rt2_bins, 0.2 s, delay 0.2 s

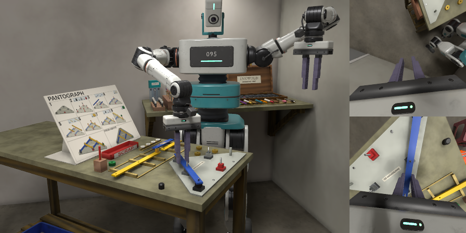R 567 -74 40, 0 0 -100, 42 -91 0, 20. L 379 390 287, 0 0 -100, -63 -78 0, 27. Base. Camera 1607 101 435, -96 -19 -22, -19 98 -2

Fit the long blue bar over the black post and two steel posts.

0 128 128 128 128 128 128 193 128 128 128 128 128 128 201 128 128 128
